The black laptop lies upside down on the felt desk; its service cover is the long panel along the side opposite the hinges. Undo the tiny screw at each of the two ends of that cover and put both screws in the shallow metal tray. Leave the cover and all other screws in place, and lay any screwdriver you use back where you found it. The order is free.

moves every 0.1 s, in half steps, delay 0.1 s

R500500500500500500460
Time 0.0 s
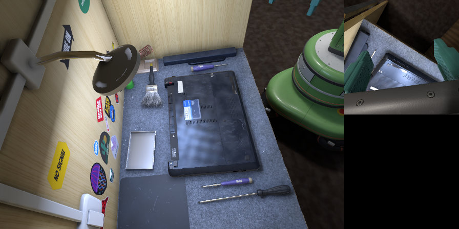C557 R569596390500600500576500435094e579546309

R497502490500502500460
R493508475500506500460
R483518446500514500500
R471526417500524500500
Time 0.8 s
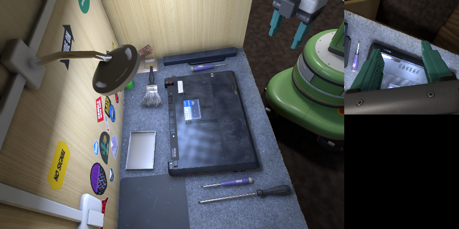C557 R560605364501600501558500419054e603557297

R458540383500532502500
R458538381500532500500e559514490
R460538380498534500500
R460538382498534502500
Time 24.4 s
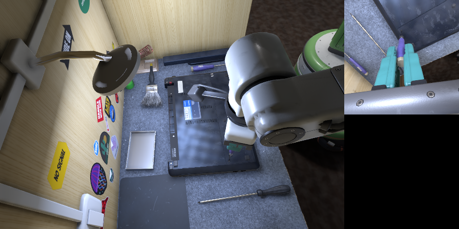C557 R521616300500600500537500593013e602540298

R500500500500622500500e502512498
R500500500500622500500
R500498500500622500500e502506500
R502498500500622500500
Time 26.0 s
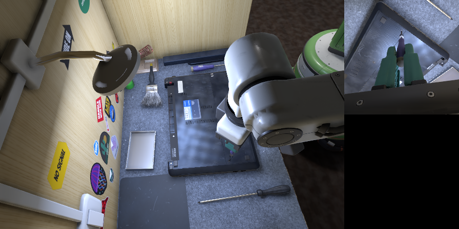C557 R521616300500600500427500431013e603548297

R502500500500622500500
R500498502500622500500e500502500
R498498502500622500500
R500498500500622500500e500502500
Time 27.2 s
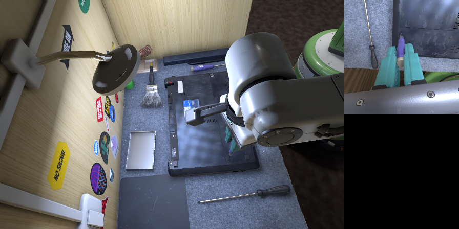C557 R521616300500600500469500595013e604552297

R502508500500490500500
R500508500500450500500
R500504500500406498500e498500502
R500504500500382500500
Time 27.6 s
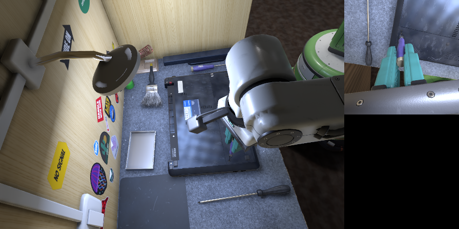C557 R521617300500600500447500585013e604552297

R500504500500376500500
R500504500500376500500
R500504500500376500500
R500504500500376500500
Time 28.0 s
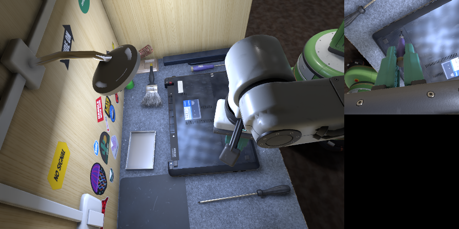C557 R521617300500600500401500513013e604553297

R500504498500376500500
R500504500500376500500
R502504500500376500500
R502504500500376500500
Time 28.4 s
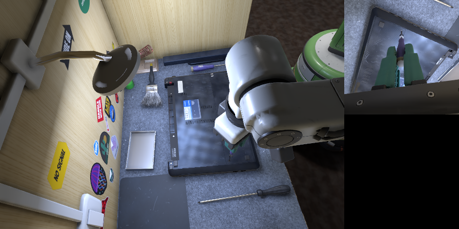C557 R521617300500600500428500430013e604556297

R500504500500376498500
R500504500500376498500
R500504500500376500500
R502504500500376500500
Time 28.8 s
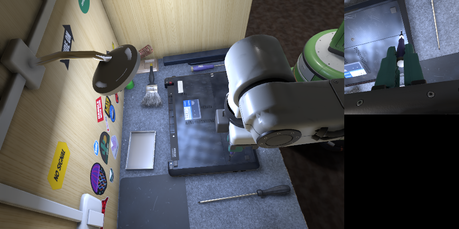C557 R521617300500600500510500400013e604558297

R502504500500376500500
R502504500500376500500
R500504500500376500500
R500504500500376498500
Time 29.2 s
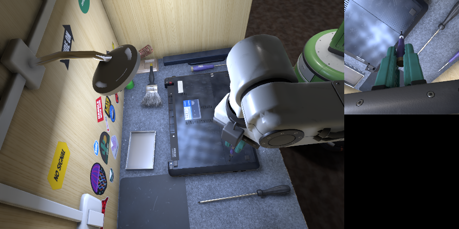C557 R521617300500600500584501445013e604561297

R500504500500376498500
R500504500500376500500e501416494
R500504500500376500500
R504504497500372500500
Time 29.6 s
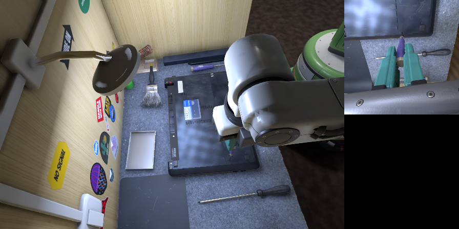C557 R521617300500600499595500530013e603558297

R500502502500374502500
R500500502500378500500
R500498500502386500500
R500494502502426500500
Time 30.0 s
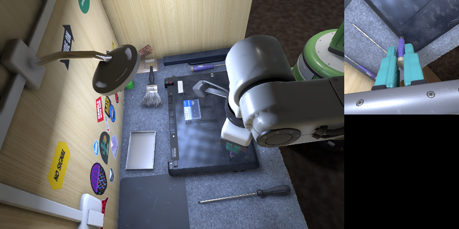C557 R521617300500600499535501594013e604554297

R500490502502480500500
R500490502500546500500
R500494500500596500500
R500498500500618500500
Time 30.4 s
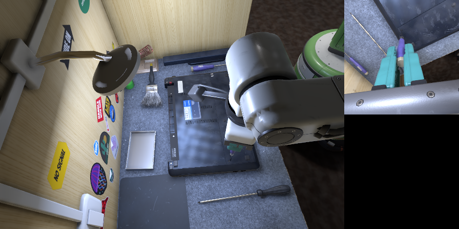C557 R521616300500600500537500593013e604555297

R500500500500620500500
R500500500500622500500
R500500500500622500500
R500500500500622500500
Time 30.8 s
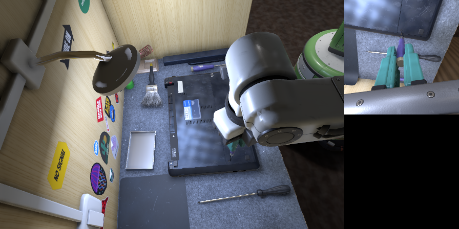C557 R521616300500600500595500530013e604557297

R502498500500622500500
R502498500500624500500
R500500500500624500500
R500500500500622500500
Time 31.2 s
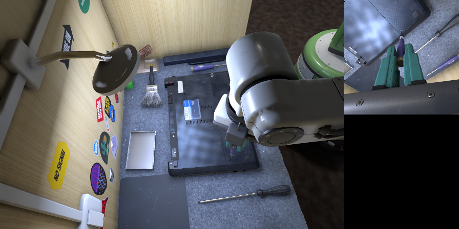C557 R522616300500600500583500444013e604558297

R500500500500622500500
R500498500500622500500
R500498500500622500500
R500498498500622500500
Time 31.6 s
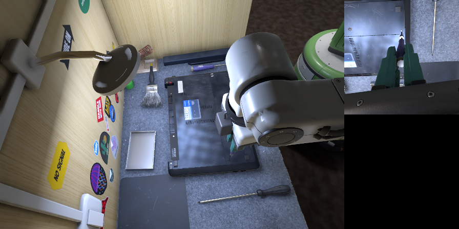C557 R521616300500600500508500400013e604559297

R500500498500624500500
R498500500500624500500
R498500502500622500500
R500498502500622500500
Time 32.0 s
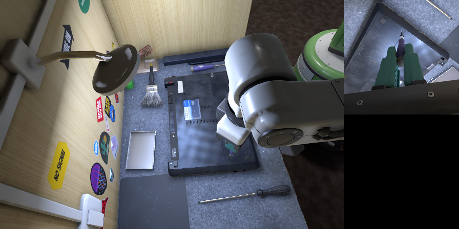C557 R521616300500600500427500432013e604560297

R500498502500622502500
R500500500500622502500
R500500500500622500500
R500500500500624500500
